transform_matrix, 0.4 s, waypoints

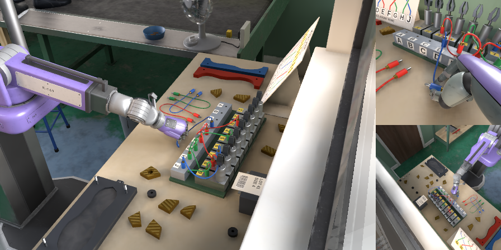R 657 174 15, -6 50 -87, 99 13 0, 0, tips 15 35 122, 16 60 122, 7 33 74, -8 29 67, -17 31 59. Base. Camera 1186 -884 962, -34 72 -61, 92 40 -4
matrix: -0.110 0.992 -0.061 0.657 0.860 0.126 0.495 0.174 0.499 0.002 -0.867 0.015; gripper: 0.000; thumb: 0.015 0.035 0.122; index: 0.016 0.060 0.122; middle: 0.007 0.033 0.074; ring: -0.008 0.029 0.067; little: -0.017 0.031 0.059
base: 0.000 0.000 0.000

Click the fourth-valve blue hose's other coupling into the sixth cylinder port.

matrix: -0.109 0.992 -0.064 0.657 0.856 0.126 0.502 0.172 0.506 0.000 -0.863 0.025; gripper: 0.010; thumb: 0.015 0.028 0.122; index: 0.015 0.069 0.123; middle: 0.006 0.036 0.087; ring: -0.008 0.031 0.078; little: -0.017 0.032 0.068
